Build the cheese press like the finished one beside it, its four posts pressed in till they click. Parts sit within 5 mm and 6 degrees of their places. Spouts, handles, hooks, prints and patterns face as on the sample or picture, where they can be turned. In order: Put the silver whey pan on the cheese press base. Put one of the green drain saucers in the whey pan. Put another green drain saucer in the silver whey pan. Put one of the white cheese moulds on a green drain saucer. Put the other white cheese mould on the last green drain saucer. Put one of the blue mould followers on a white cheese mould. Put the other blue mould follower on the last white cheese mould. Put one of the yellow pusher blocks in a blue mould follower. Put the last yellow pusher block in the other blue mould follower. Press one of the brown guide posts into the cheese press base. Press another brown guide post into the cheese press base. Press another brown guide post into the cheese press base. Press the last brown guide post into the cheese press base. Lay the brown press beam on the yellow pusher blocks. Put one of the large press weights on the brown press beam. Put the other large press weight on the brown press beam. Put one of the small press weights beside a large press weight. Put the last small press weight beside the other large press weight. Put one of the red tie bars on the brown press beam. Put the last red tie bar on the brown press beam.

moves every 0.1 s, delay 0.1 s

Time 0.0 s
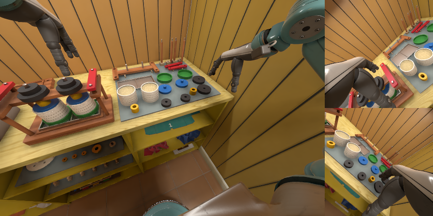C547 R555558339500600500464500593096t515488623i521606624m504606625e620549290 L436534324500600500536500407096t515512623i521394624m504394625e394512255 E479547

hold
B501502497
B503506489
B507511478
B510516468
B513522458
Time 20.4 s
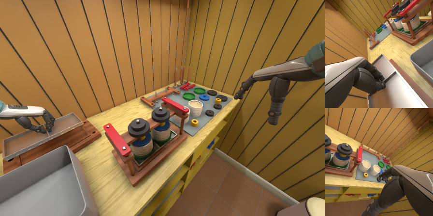C536 R563545313500600500486500599096t515488623i521606624m504606625e628526261 L377588329501600502439502421000t515461624i521448626m504447625e368537240 E492536

L491537502501500500500e501511506
L494526501e501509505
L497512501
L499503500
hold
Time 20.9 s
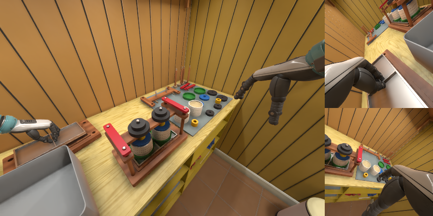C536 R563545313500600500486500599096t515488623i521606624m504606625e628526261 L373603330501600503439503421000t515461624i521448626m504447625e369542243 E492536

hold
L500498500
hold
hold
hold
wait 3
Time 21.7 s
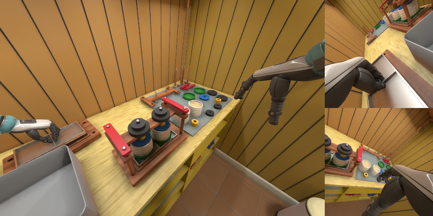C536 R563545313500600500486500599096t515488623i521606624m504606625e628526261 L373603330501600503439503421000t515461624i521448626m504447625e369542243 E492536

L501499501
hold
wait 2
L500503499
L501508500
L501510500
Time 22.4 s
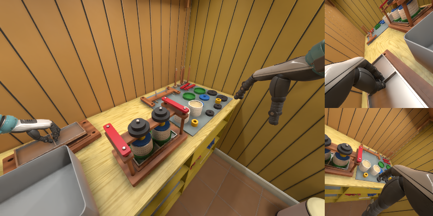C536 R563545313500600500486500599096t515488623i521606624m504606625e628526261 L374604330501600503439503421000t515461624i521448626m504447625e369542243 E492536

L500509500
L500505500
L500501500
hold
hold
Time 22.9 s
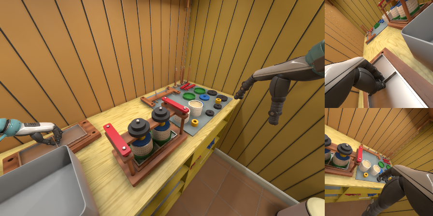C536 R563545313500600500486500599096t515488623i521606624m504606625e628526261 L374608330501600503439503421000t515461624i521448626m504447625e369544244 E492536

L500501500t501492498i499505498m500503499
Lt499500500i500501500m500501500
Lt500501500i500499500m500499500
Lt500501500i500498500m500498500
Lt500501499i500498499m500497499
L500499500t500502500i500497500m500497500
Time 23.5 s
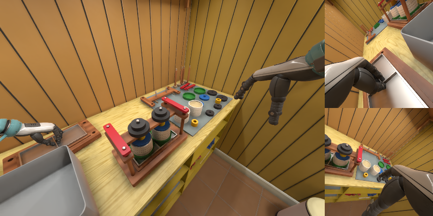C536 R563545313500600500486500599096t515488623i521606624m504606625e628526261 L374608330501600503439503421003t515464625i521446626m504445626e369544244 E492536

L500492500t500506500i500492500m500493500
L502483499
L508476498500496500500t500503500
L516471496499491500500
L524469494499487500500e495485482
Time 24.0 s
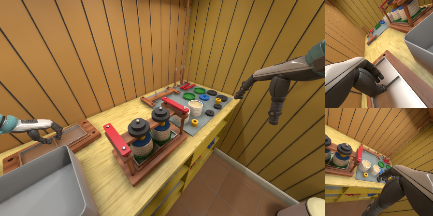C536 R563545313500600500486500599096t515488623i521606624m504606625e628526261 L375602330501600503441503419016t515469624i521438625m504438625e368542242 E492536

L530469493499485500500e496485482
L532471493499484500500e497487486
L530473494499484500500
L523479495499487499500
L516485497499491499500
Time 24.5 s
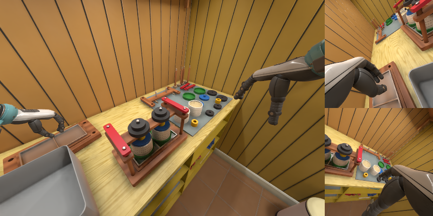C536 R563545314500600500486500599096t515488623i521606624m504606625e628526261 L390586327499600501464501407016t515469624i521438625m504438625e367535234 E492536

L508492499499495500500
hold
hold
L500500500500500499500
hold
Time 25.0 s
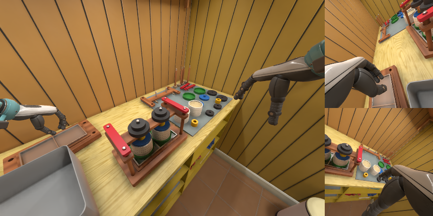C536 R563545313500600500486500599096t515488623i521606624m504606625e628526261 L394582326499600500472500404016t515469624i521438625m504438625e367534234 E492536

B501499500
B505494497
B512486493
L501500501 B519476488
B527467483
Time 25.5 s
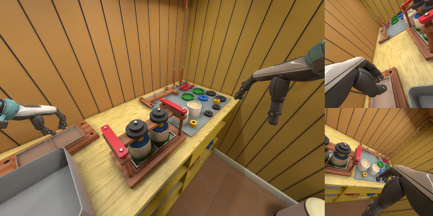C536 R563545314500600500486500599096t515488623i521606624m504606625e628527262 L394582326500600500472500404016t515469624i521438625m504438625e367534234 E492536

B533460479
B536455477
B538452476
B538452475
B537454476
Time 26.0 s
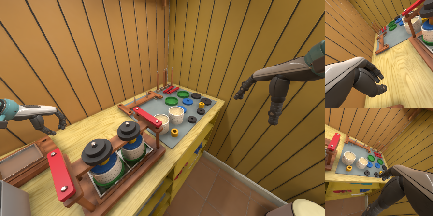C536 R563545313500600500486500599096t515488623i521606624m504606625e628526261 L394582326500600500472500404016t515469624i521438625m504438625e367534234 E492536

B533459479
B528465482
B522473486
B515482491
B507492496
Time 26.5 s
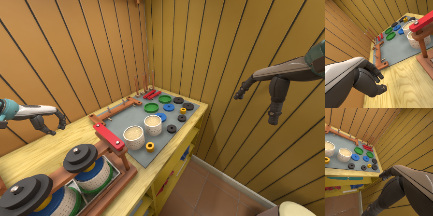C536 R563545313500600500486500599096t515488623i521606624m504606625e627526261 L394582326500600500472500404016t515469624i521438625m504438625e366534233 E492536

B504496497
B511491494
B521482488
B531473483
B539466479
